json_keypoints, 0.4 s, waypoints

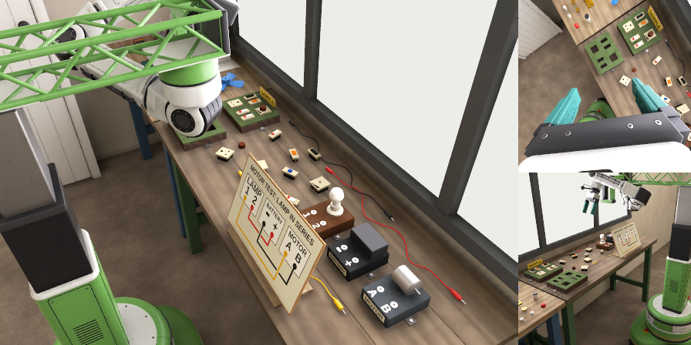R 453 376 463, 9 42 -90, 94 -33 -6, 94. Base. Camera 57 -937 1060, 33 70 -64, 89 -45 -3
{"arm": {"points": [442.2, 325.8, 571.5, 399.7, 395.3, 466.6, 506.9, 357.1, 459.8]}, "base": [0.0, 0.0, 0.000]}

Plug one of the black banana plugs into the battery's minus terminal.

{"arm": {"points": [558.6, 362.0, 477.0, 548.4, 419.1, 367.8, 606.0, 403.2, 370.5]}}
